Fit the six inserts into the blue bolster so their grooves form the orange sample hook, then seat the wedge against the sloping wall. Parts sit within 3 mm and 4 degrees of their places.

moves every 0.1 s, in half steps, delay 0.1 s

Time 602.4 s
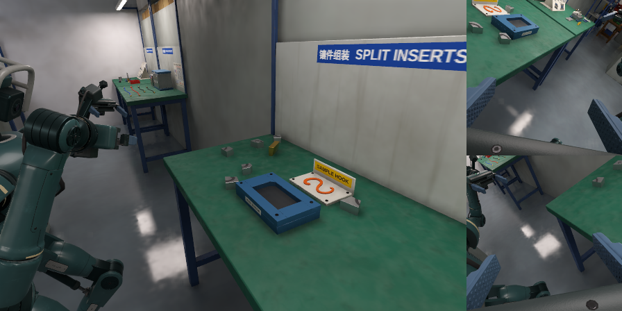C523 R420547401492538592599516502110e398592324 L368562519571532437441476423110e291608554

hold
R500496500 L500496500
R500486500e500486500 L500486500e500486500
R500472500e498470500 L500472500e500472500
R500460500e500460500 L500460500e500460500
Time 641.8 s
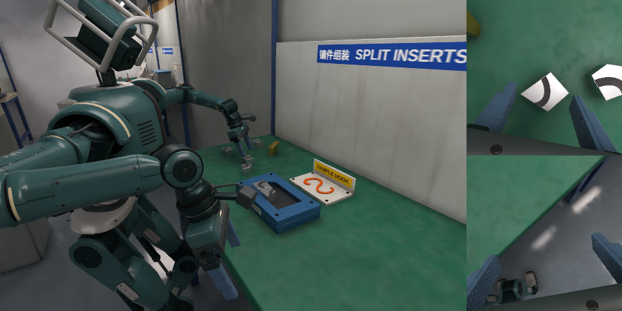C523 R496591339534594498494500400108e408538311 L508613522531594489447508416063e433553577

L498498500491570506500e504494499
L496498501493558505500
L498498500496538503500
L500500500498518502500
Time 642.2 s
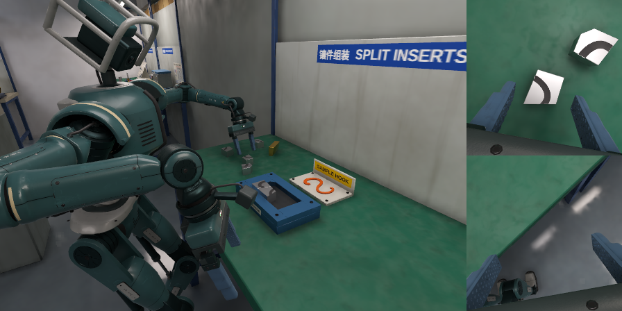C523 R496591339534594498494500400108e408538311 L507613522516594470412501453067e433552577

hold
hold
hold
L503516495500500500495
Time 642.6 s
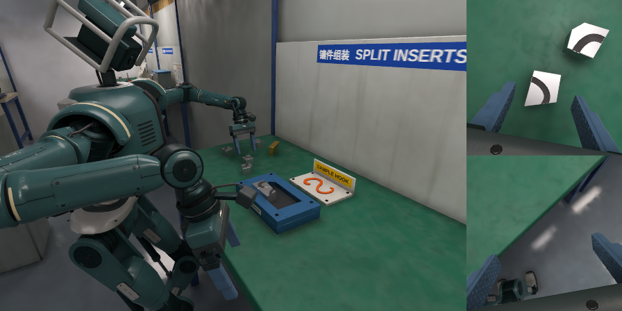C523 R496591339534594498494500400108e408538311 L507613522513594468408500461067e434553577

L506532489500502500487
L506534487
L505528491
L503516495
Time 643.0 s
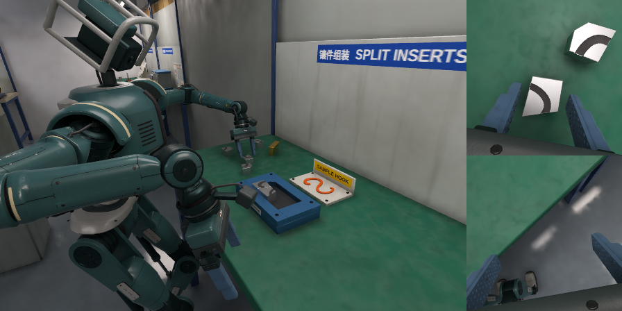C523 R496591339534594498494500400108e408538311 L508618520513594468408499462054e437554576

hold
hold
L500500500500500500460
L500500500500500500460
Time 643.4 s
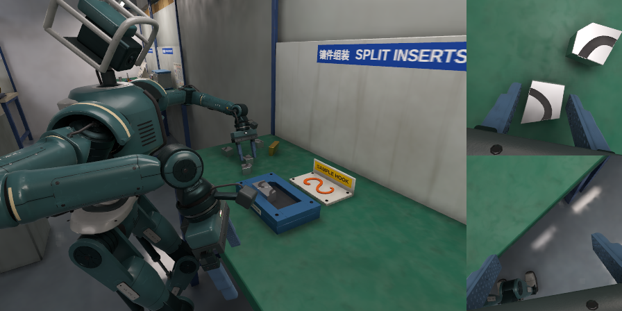C523 R496591339534594498494500400108e408538311 L509620520513594468408499461054e437555575

L500500500500500500460
L500500500500500500460
hold
hold
L500468498
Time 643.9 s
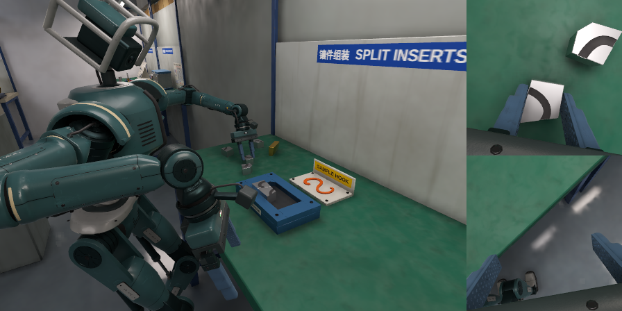C523 R496591339534594498494500400108e408538311 L509620520513594468408499461039e437555575

L501434492
L506408479504498497500
L510408464505498495500
L515436436509496492500e548480481
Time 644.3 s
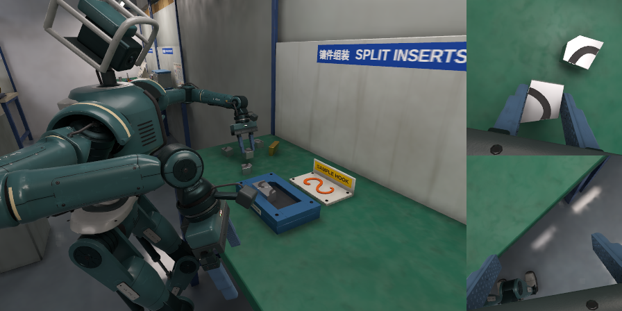C523 R496591339534594498494500400108e408538311 L509606517514594470408501461039e439552575

L521468413513496492500e571490467
L523488402515496491500e583502455
L523498400512494490500e584502447
L523500399510494488500e583500439
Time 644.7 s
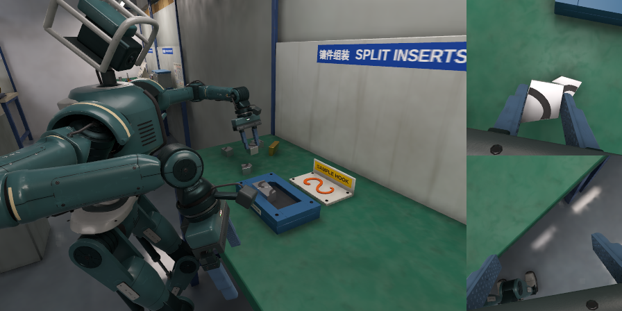C523 R496591339534594498494500400108e408538311 L513600501519596479409509459039e452551569

L523498399508496490500e580498433
L523498399503498493500e573498428
L522498397499498496500
L522496397496500499500
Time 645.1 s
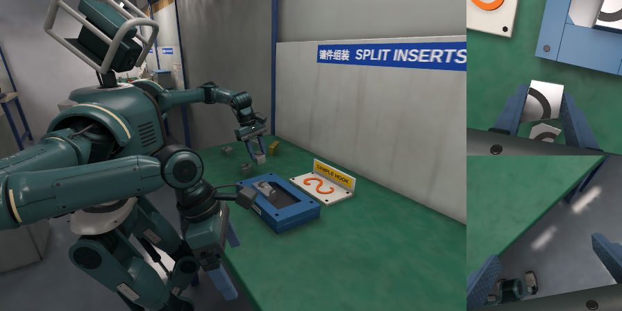C523 R496591339534594498494500400108e408539311 L518601478526595486412517456039e470551554

L520500395492502501500
L518500395489504504500
L518500393487504506500
L518498393487504508500
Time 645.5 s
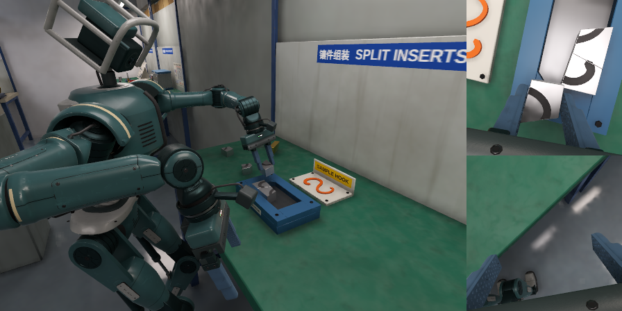C523 R496591339534594498494500400108e408539311 L522601454524595480411514456039e482552536

L518498395487506508500
L517498410489506508500
L515498422491504508500
L510498443493502505500
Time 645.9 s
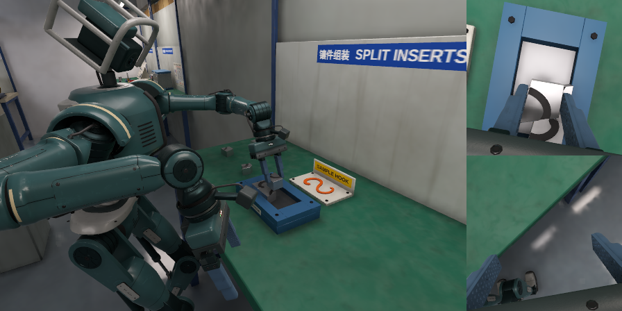C523 R496591339534594498494500400108e408539311 L526601429516594471409502459039e488555513

L506498464
L503498483
L501496496
hold
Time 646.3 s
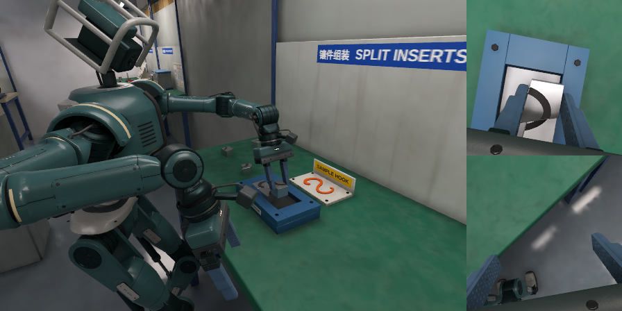C523 R496591339534594498494500400108e408539311 L527601422514594468409500460039e489555508

hold
L496510503498500502500
L492522503497502505500
L492532501
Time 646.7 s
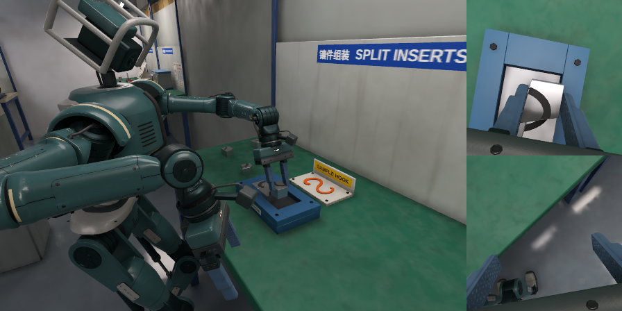C523 R496591339534594498494500400108e408539311 L527604423512594467408498460039e488557509

L494538501
L494534501
L492524501
L490514502
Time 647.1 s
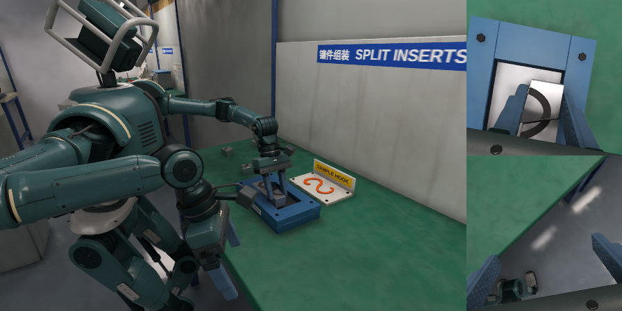C523 R496591339534594498494500400108e408539311 L526611423512594467408497460039e488560510

L489508504
L492504503
L494506501
hold
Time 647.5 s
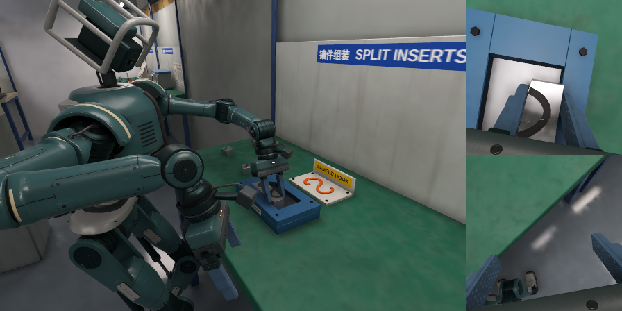C523 R496591339534594498494500400108e408539311 L525612423513594467408498460039e488562511

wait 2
L498502500
L498500500500500502514
L500500502500500502510
hold
L500500500
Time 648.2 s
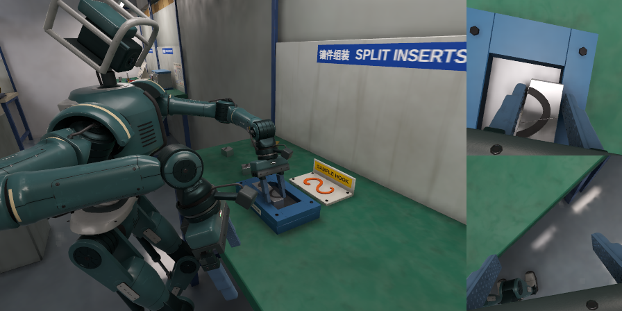C523 R496591339534594498494500400108e408539311 L525612423512594467408498460048e488561511

L498496500
L498468502
L498436511504502501504
L492428534508504501500
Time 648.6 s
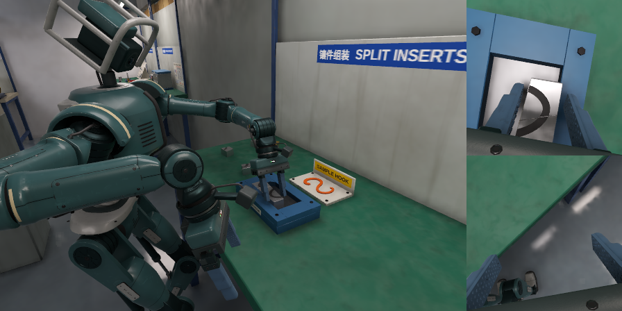C523 R496591339534594498494500400108e408539311 L524607424512594468408498460049e488558511

L484434560512504498506
L478460585515502493500
L477488600516502489503
L476500606516502487500
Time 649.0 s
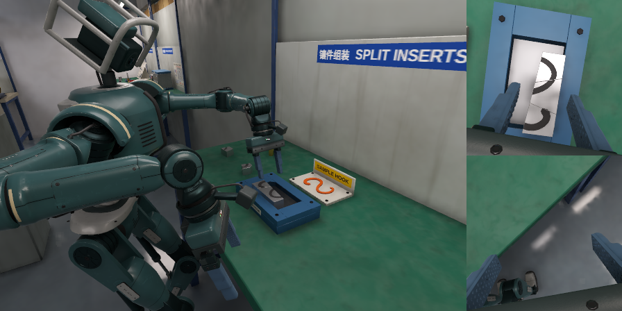C523 R496591339534594499494501400108e408539311 L521596436514596475407503462056e487552520

L475502610516502487503
L474502608514504489500
L474502606513504494503e454484585
L472502606512506500500e449488580
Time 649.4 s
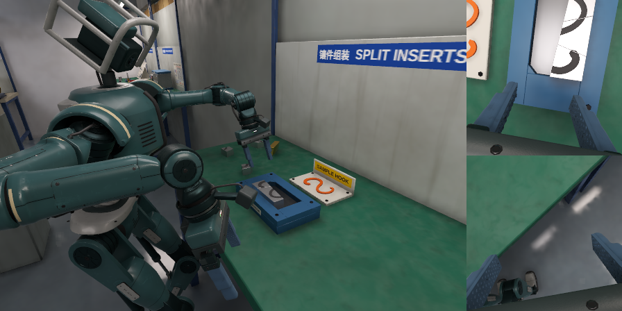C523 R496591339534594499494501400108e408539311 L516596460523596485408517466062e480550540

L470506605512506508504e446494574
L467520603511508516500
L468536597510508521500
L473554578510508523500
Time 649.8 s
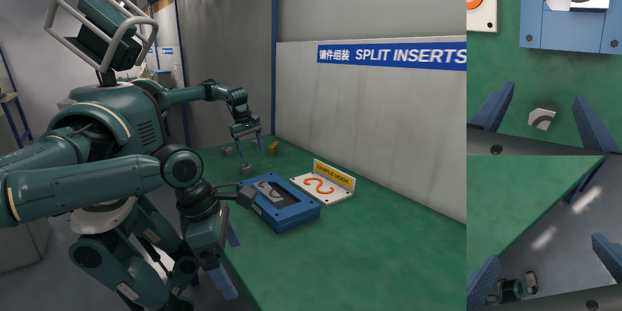C523 R496591339534594499494500400108e408538311 L510598483519598493405516472069e468548556

L480564560510506523504
L487556539509504519500
L490542524506504513500
L496522511503502506500
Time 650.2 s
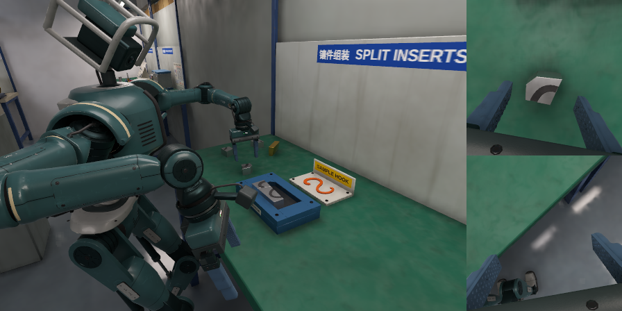C523 R496591339534594498494500400108e408538311 L505610497503600499403502477073e462552561

hold
hold
L500500500
L500502502500500500494
L503514508
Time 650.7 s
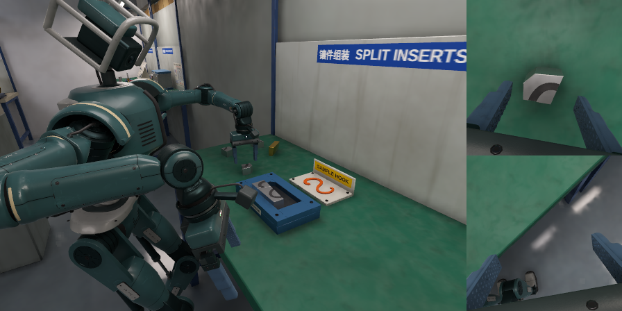C523 R496591339534594498494500400108e408538311 L505613498500600500402500478073e462553561

L507528515500500500489
L506536511
L503532504
L500520500
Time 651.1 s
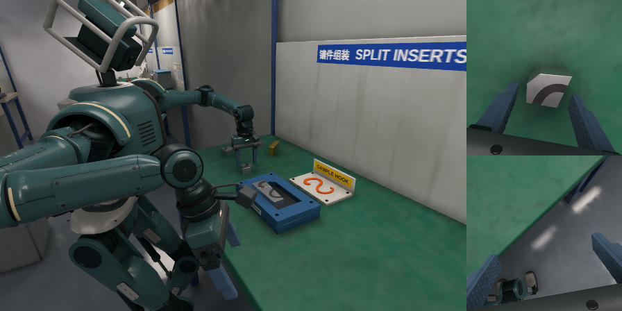C523 R496591339534594498494500400108e408538311 L506619500500600500402500478060e461555562

hold
hold
L500500500500500500460
L500500500500500500460
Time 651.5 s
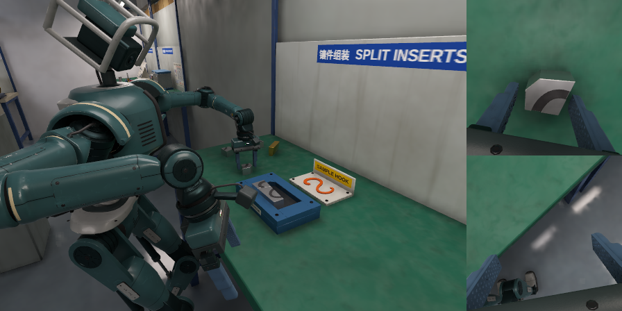C523 R496591339534594498494500400108e408538311 L506621500500600500402500478060e461556561

L500500500500500500460
L500500500500500500460
L500500500500500500490
L500500500500500500490
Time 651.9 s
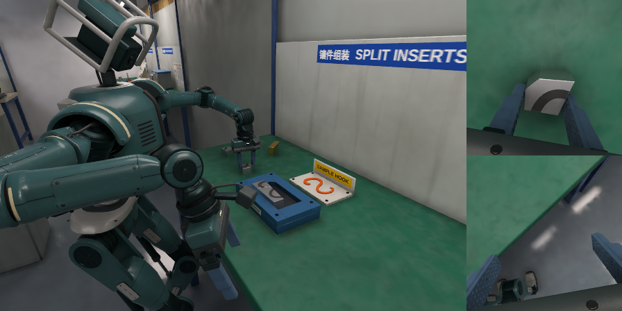C523 R496591339534594498494500400108e408538311 L506621500500600500402500478044e461556561

L500500500500500500490
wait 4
L502472498500498500500
L501444496500490500500
L505426491499472496500
L507422483498454490500
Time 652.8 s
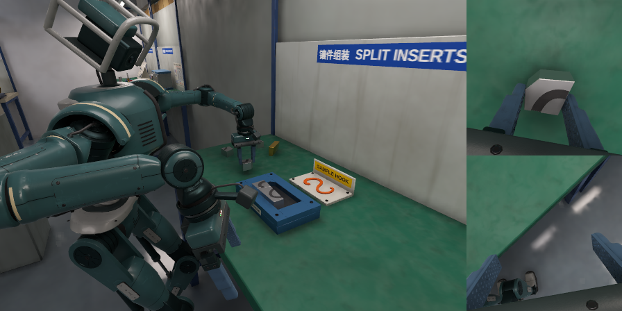C523 R496591339534594498494500400108e408538311 L506614500500600500404500472044e462554561

L518430464495440485500e518470487
L528446442491432481500
L536472418487430482500
L540492406483428485500
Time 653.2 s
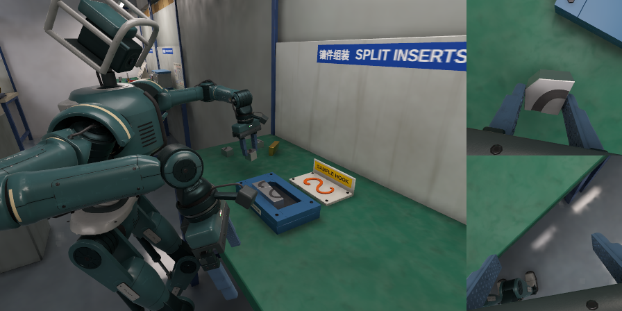C523 R496591339534594498494500400108e408539311 L511600490512599498428508431044e466549558

L541502399482428491500
L539502400484430499500
L537504400485430509500
L536504402488430514500
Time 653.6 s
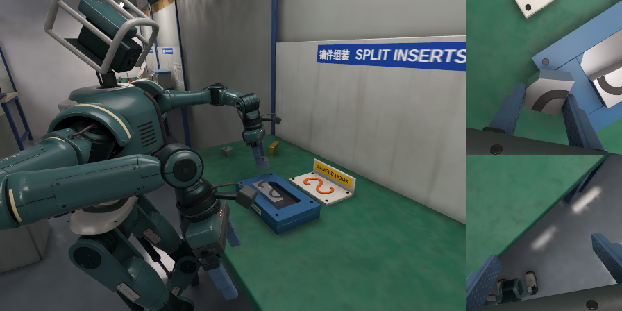C523 R496591339534594498494500400108e408539311 L519601468516599495475500403044e478551543

L531502413495434517500
L525502424501442518500
L518500442502456514500
L513498461504472510500
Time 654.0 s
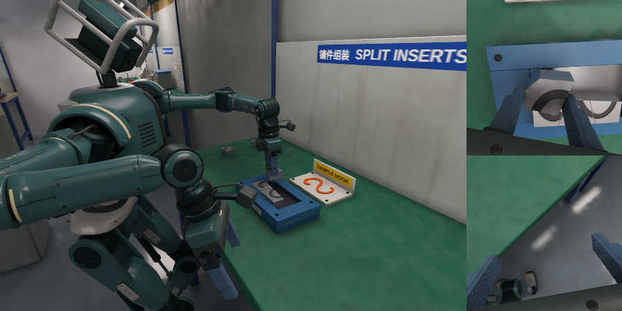C523 R496591339534594498494500400108e408539311 L526603448502600499525499403044e488552515

L507496481503486504500
L501498496500496500500
hold
hold
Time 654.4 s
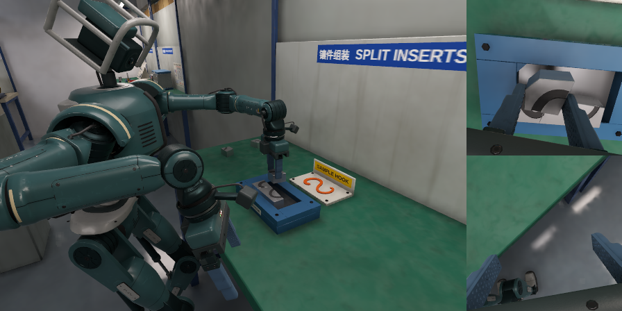C523 R496591339534594498494500400108e408539311 L527603446500600500531500405044e489552511

L498506500
L498516500498500502500
L498522500
L498520500
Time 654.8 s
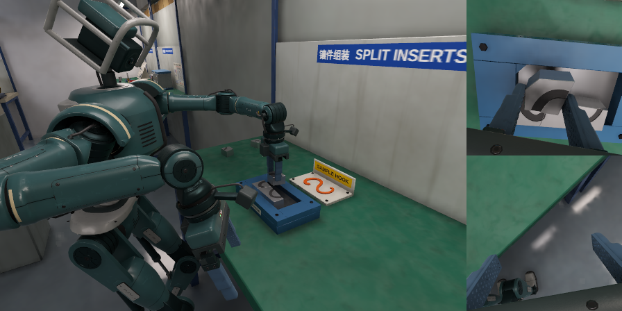C523 R496591339534594498494500400108e408539311 L526605446499600499531500405044e489553511

L496514499
L493506497
L495506497
L498508500
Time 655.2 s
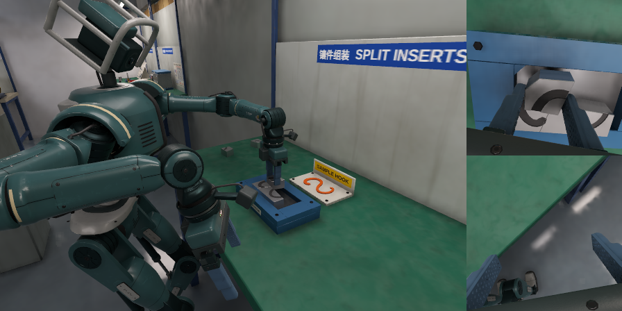C523 R496591339534594498494500400108e408539311 L526609445499600499531500405044e488555512

L498514502
L499518504
L496514511
L493508517
